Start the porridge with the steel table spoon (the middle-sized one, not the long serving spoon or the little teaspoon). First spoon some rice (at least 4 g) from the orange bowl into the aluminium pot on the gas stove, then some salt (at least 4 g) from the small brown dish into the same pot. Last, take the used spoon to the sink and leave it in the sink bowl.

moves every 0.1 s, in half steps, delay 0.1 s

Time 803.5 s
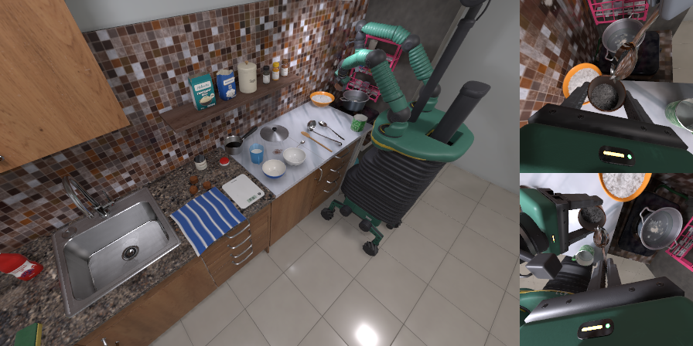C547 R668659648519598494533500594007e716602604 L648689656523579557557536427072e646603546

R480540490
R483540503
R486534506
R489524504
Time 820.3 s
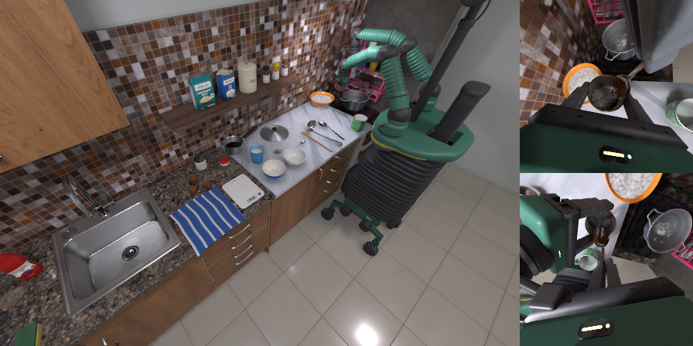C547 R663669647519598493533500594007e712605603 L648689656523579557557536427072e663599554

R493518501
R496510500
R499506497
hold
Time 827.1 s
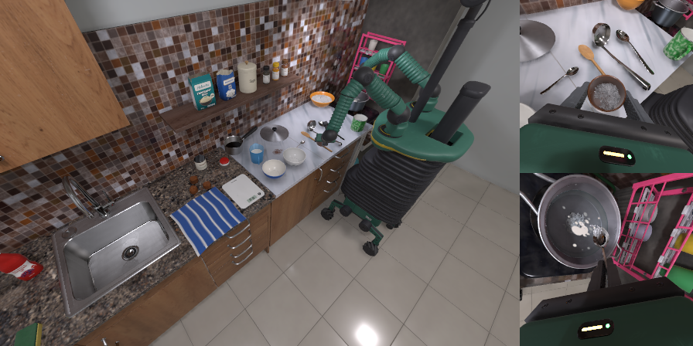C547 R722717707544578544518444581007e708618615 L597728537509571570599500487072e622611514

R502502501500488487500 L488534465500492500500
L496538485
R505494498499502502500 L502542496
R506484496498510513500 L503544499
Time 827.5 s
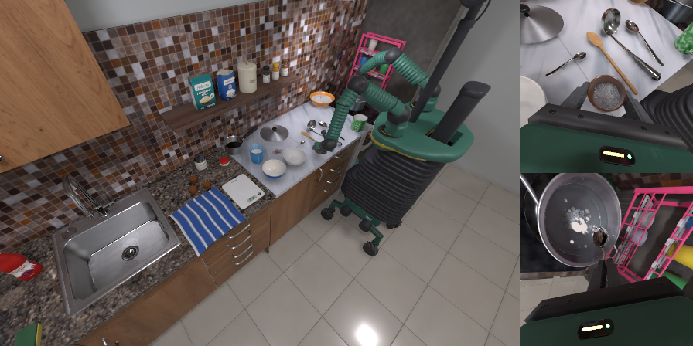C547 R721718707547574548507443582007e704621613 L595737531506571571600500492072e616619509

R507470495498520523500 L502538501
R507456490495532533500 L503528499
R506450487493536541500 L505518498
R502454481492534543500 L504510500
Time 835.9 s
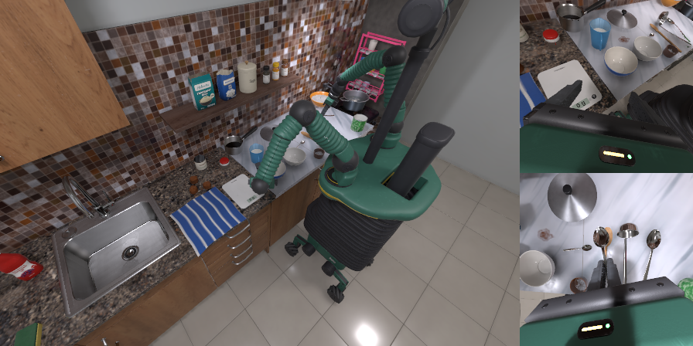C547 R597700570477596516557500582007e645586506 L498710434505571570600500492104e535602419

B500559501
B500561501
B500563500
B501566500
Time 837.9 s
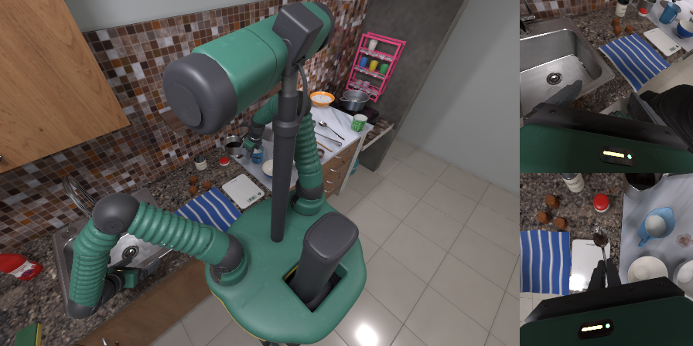C547 R477700468477596516556499583007e527587406 L379710331505571570600500493104e417602318

B500570501
B500569501
B500568500
B500566500
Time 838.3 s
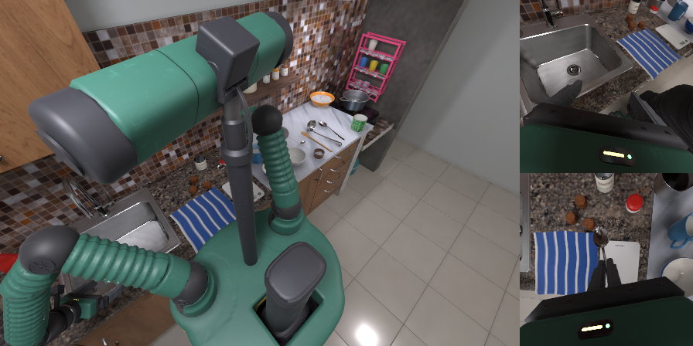C547 R453700448477596516556499583007e503586385 L355710311505571570600500493104e394602297

B500564501
B501562501
B501560500
B500558500
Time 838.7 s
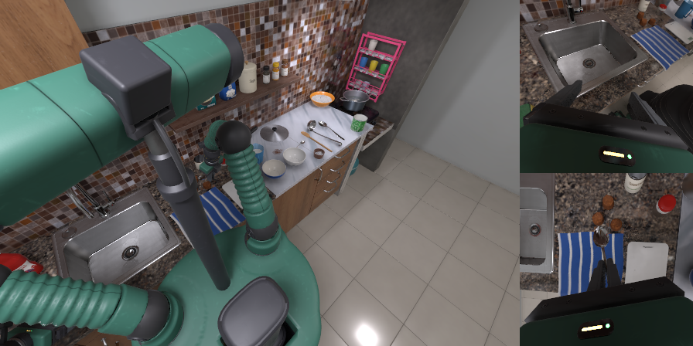C547 R431700429477596516556499583007e481587366 L334710292505571571600500493104e372602278

B500556500
B500553500
B500550501
B500547501
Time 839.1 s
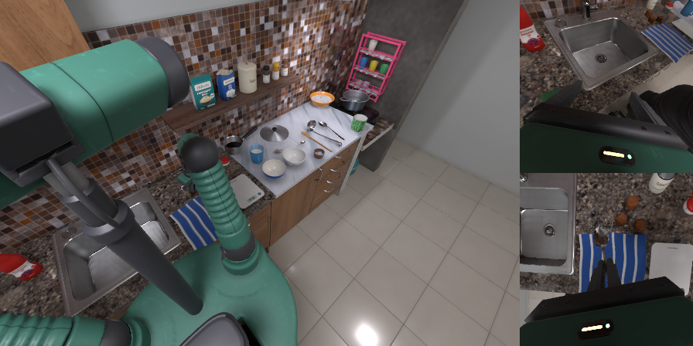C547 R412700413477596516556499583007e462587350 L315710276505571571600500493104e353602262

B500545500
B500542500
B500539500
B500535500
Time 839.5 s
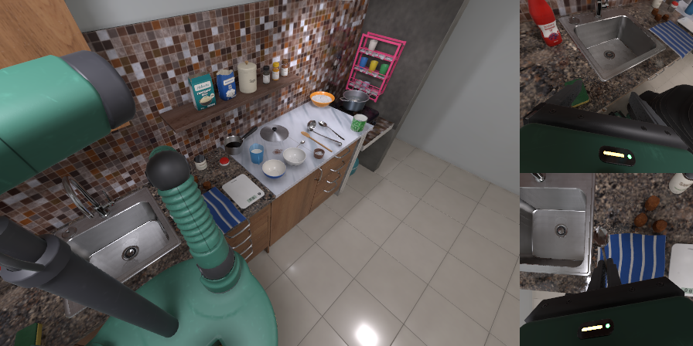C547 R398700400477596516556499583007e447587337 L300710263505571571600500493104e338602248

B500532500
B500529501
B500526501
B500522500
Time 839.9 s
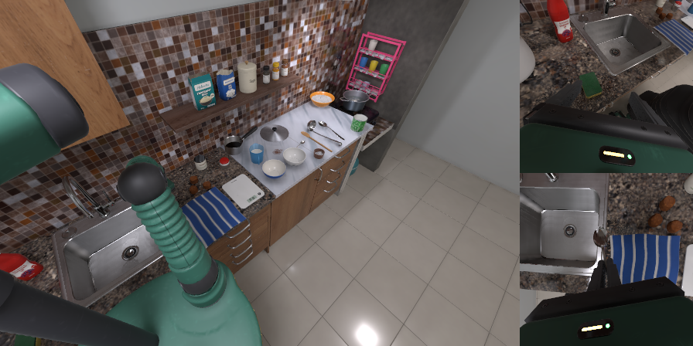C547 R387700390477596516555499583007e435587327 L290710253505571571600500494104e327601238

B500519500
B500515500
B500511500
B500508500
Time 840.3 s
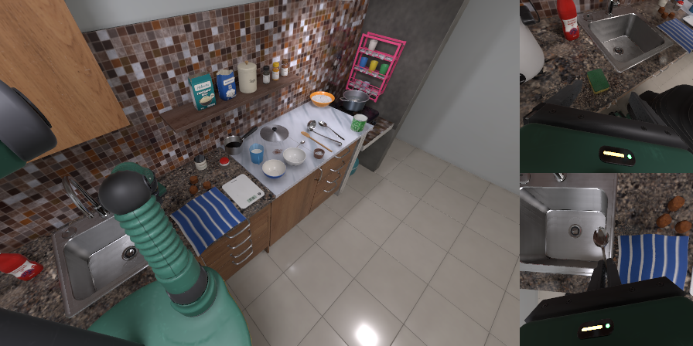C547 R381700385477596516555499583007e429587321 L284711248505571571600500494104e320601233

B500505500
hold
hold
hold
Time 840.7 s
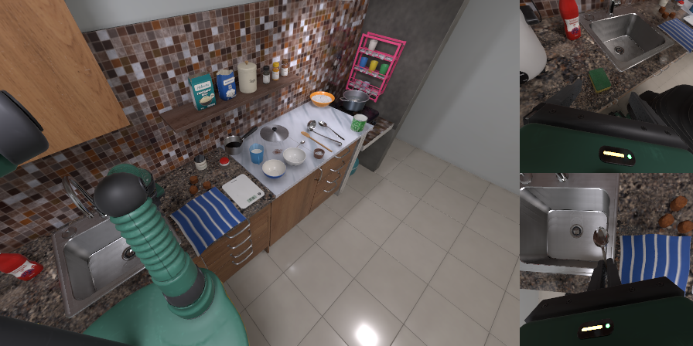C547 R380700384477596516555499583007e427587320 L283710247505571571600500494104e318601231

R485504486500490500500
R461510470500478500500
R428524452502462501500
R401536438501448503500
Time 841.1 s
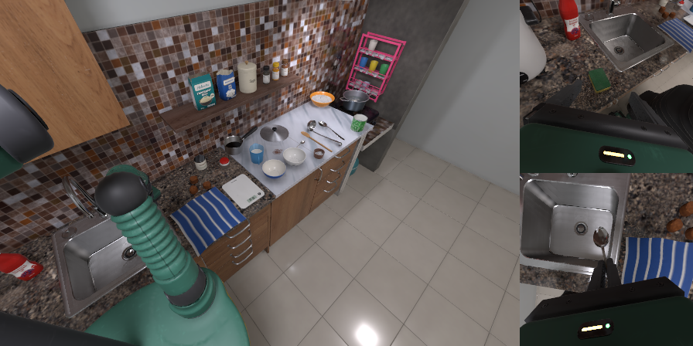C547 R374702380476596513546499589007e426587320 L283710247504571570600500494104e318602231

R389548435500446504500
R387554440500448504500
R392558448499452506500
R401562452499458506500
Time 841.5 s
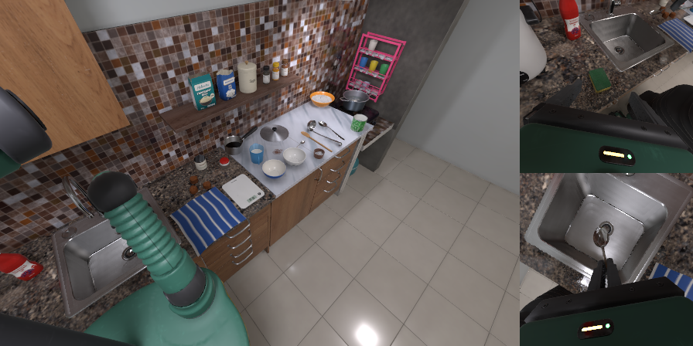C547 R350713367471596502508500600007e415593327 L283710247504571571600500494104e318602231

R413568460500468509500
R424572465500476509500
R435580473500484509500
R444590482499490511500
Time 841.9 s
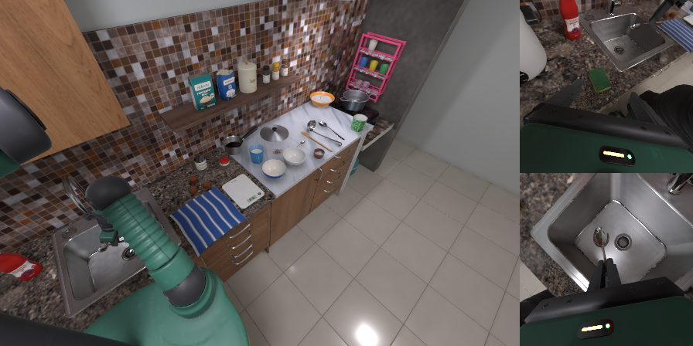C547 R331729358468594495485500599007e402606335 L283710247504571570600500494104e318602231

R449600491498492513500
R453606500497494514500
R458608504498496517500
R464604505498498517500
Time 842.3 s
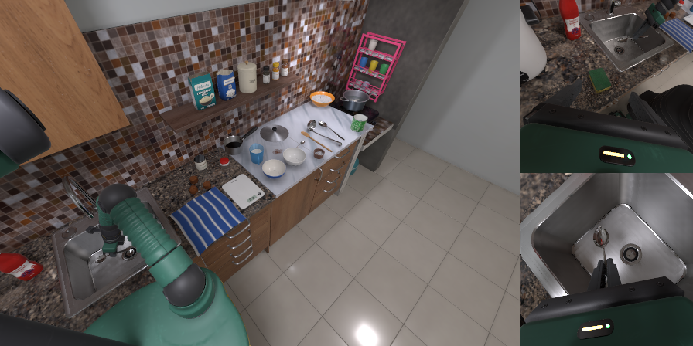C547 R320752356461592491479501598007e393625345 L283710247504571571600500494104e318602231

R470594503498500517500
R475584501498500517500
R478578500497500514500
R479574501497502516500
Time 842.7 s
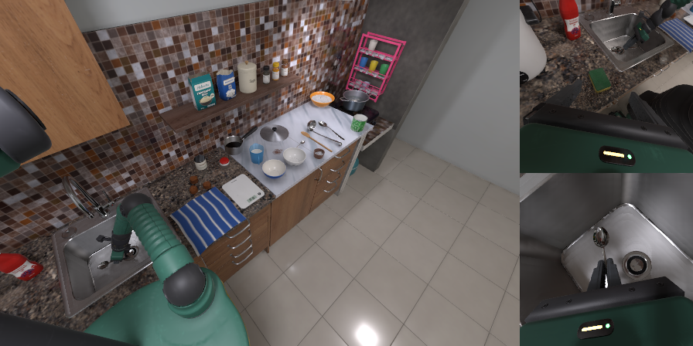C547 R313773356451587489478500597007e393649355 L283710247504571570600500494104e318602231

R483568503498502517500
R487560505498502517500
R494542504498502513500
R500524504498502508500
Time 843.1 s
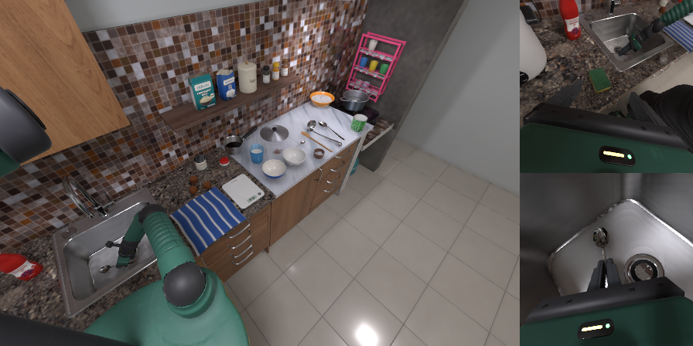C547 R308787356443581487478500598007e397670359 L283710247505571570600500494104e318602231

R501510503500500504500
hold
hold
hold
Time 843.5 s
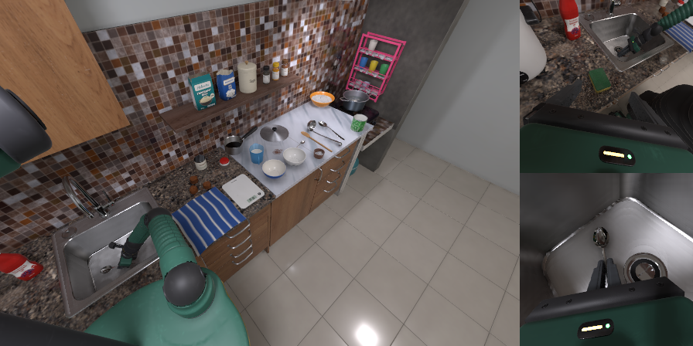C547 R308790357440579487478500598007e400677359 L283710247505571571600500494104e318602231

hold
hold
hold
hold
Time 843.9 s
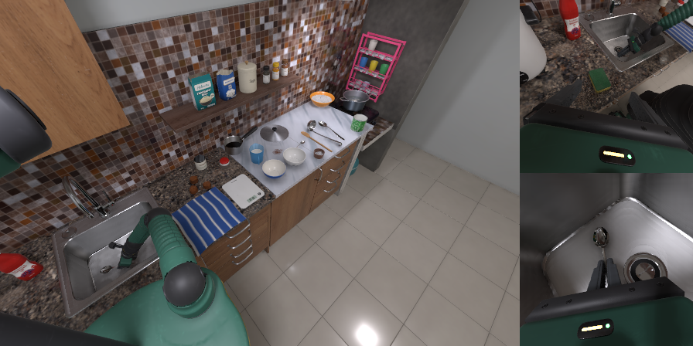C547 R308790357441579487478500598007e400677359 L283710247505571571600500494104e318602231

R502496501
hold
hold
R503496499
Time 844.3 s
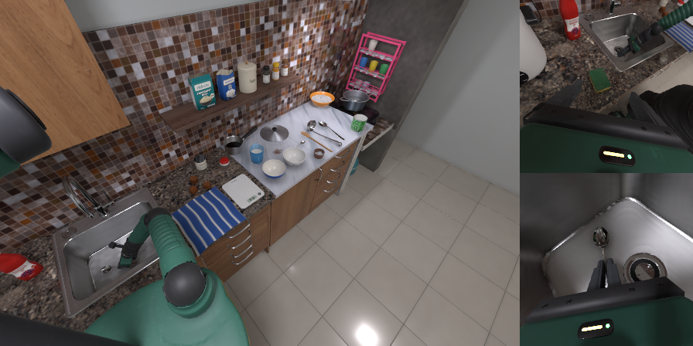C547 R308790357441579487478500598007e400677359 L283710247505571571600500494104e318602231

hold
R503500499
R503502499
R503504499
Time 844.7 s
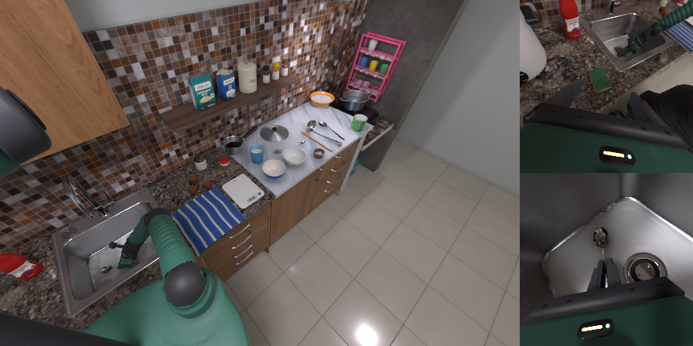C547 R308790357441579487478500598007e400677359 L283710247505571571600500494104e318602231

R502504501
R502504501
R503502499
R503504499
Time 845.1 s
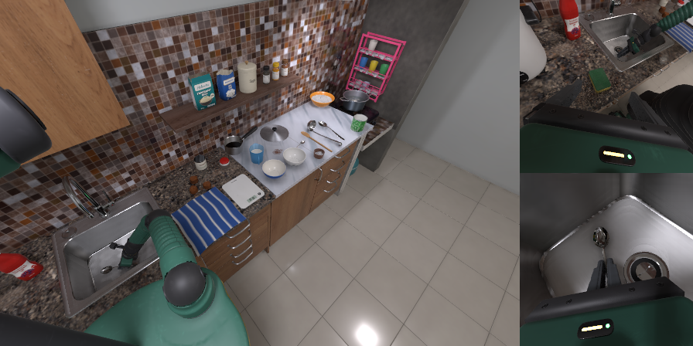C547 R308792357440579487478500598007e400679358 L283710247505571571600500494104e318602231

R503506499
R503506499
R503504499
R502504501
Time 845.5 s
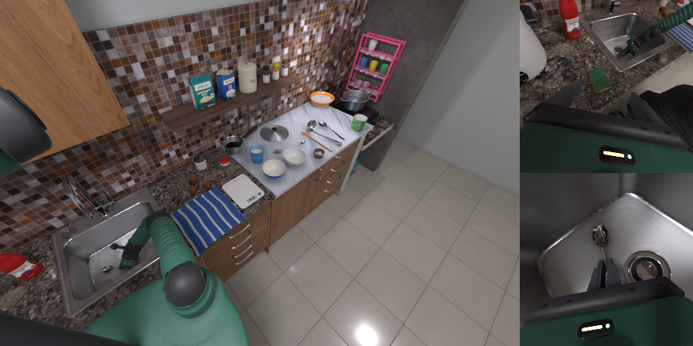C547 R308793357440579487478500598007e400680358 L283710247505571571600500494104e318602231

R503496499
hold
hold
hold
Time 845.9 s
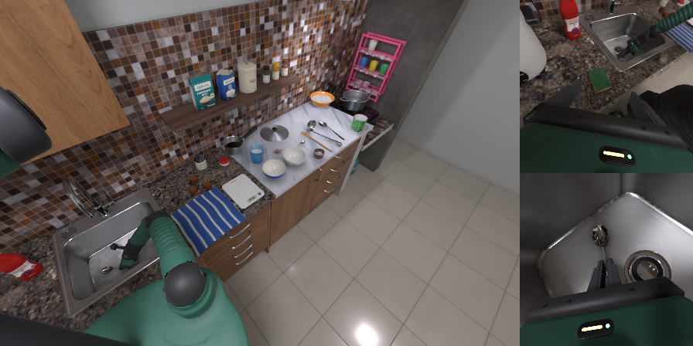C547 R308793357440579487478500598007e400680358 L283710247505571571600500494104e318602231

R502496501
hold
R502496501500500500533
hold
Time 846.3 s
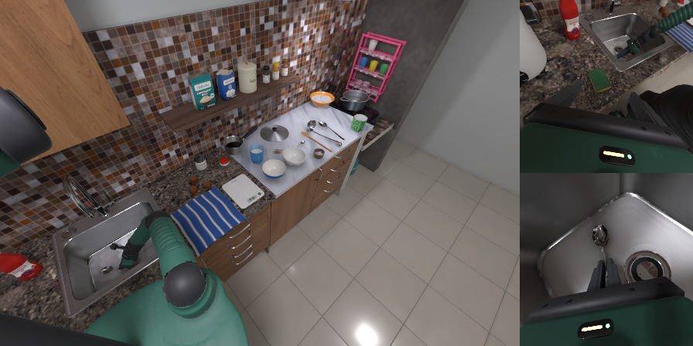C547 R308793357441579487478500598007e400680358 L283710247505571571600500494104e318602231

hold
hold
hold
R503498499
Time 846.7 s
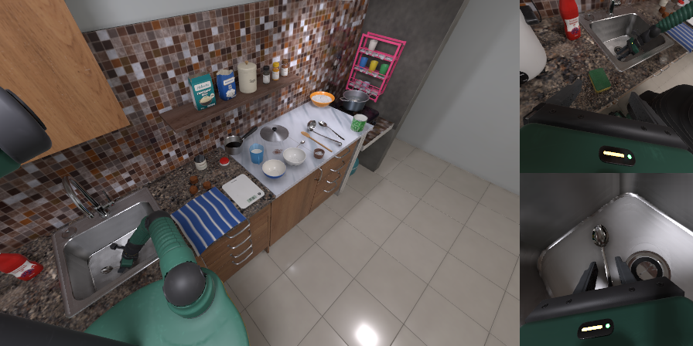C547 R308793357441579487478500598040e400680358 L283710247505571571600500494104e318602231

hold
hold
R503494499
R503490499
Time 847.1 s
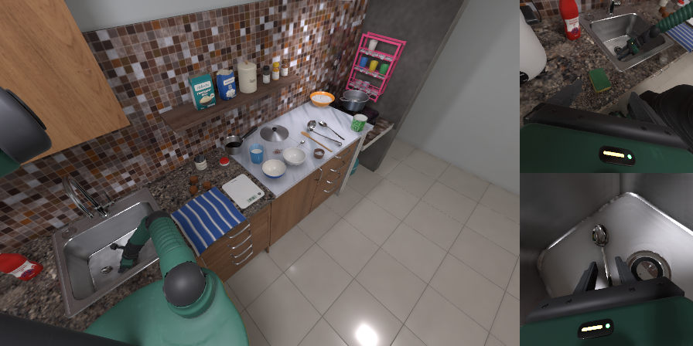C547 R308793357441579487478500598040e400680358 L283710247505571571600500494104e318602231

R504484502
R504470500
R507454499
R509440500
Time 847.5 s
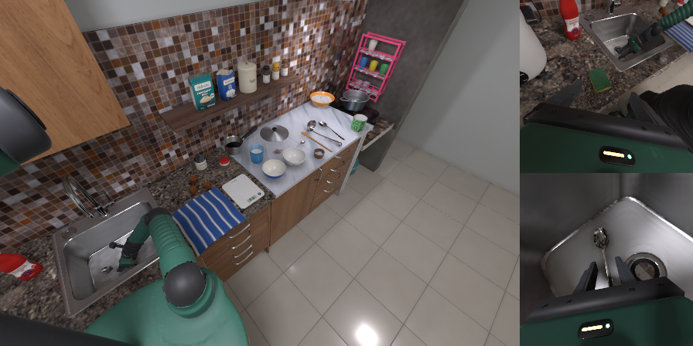C547 R308789357440579487478500598040e400677359 L283710247505571571600500494104e318602231

R510426503
R512406503
R514388503
R516378503
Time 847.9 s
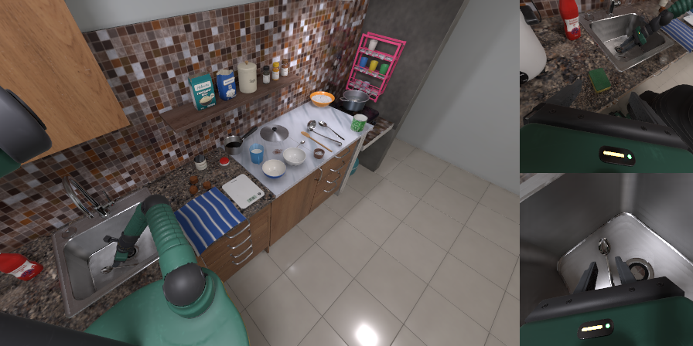C547 R310771357440579487479499598040e402661363 L283710247505571571600500494104e318602231

R519378502498500499500
R525386503499502497500
R530394506499506493500
R539400510501512485500
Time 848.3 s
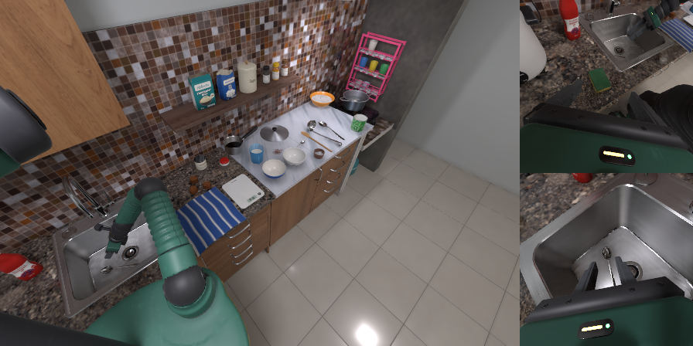C547 R315747358441580489480499598040e407637362 L283710247505571571600500494104e318602231

R548406510502520477500
R554410513502526472500
R549420513501526471500
R539440510500520478500
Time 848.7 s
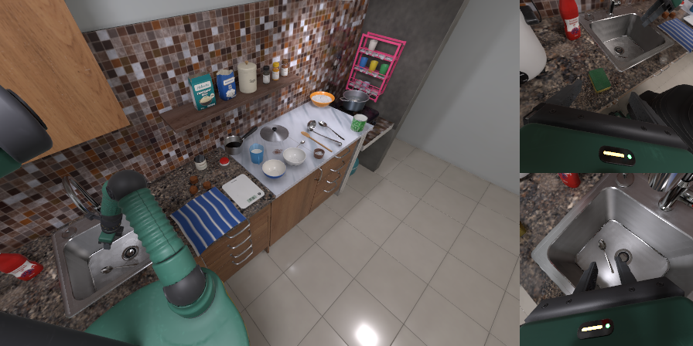C547 R325727361454589498496500600040e406611346 L283710247505571571600500494104e318602231

R525464508501514485500
R513484506
hold
hold
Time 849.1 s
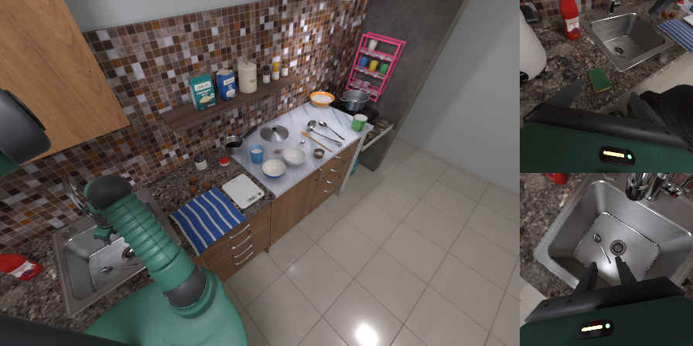C547 R329721363462593502505500600040e405603334 L283710247505571571600500494104e318602231

hold
hold
hold
hold
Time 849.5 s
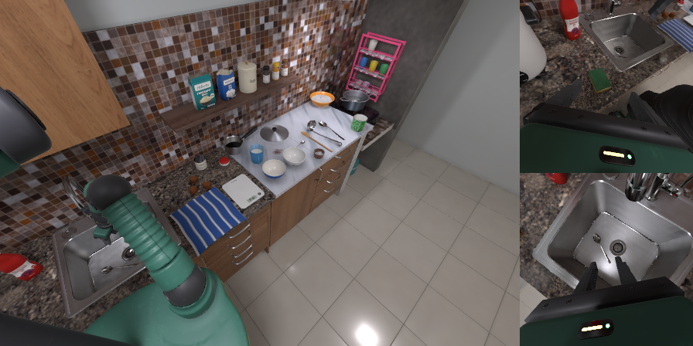C547 R329721363462593502504500600040e404603334 L283710247505571571600500494104e318602231

hold
hold
hold
hold
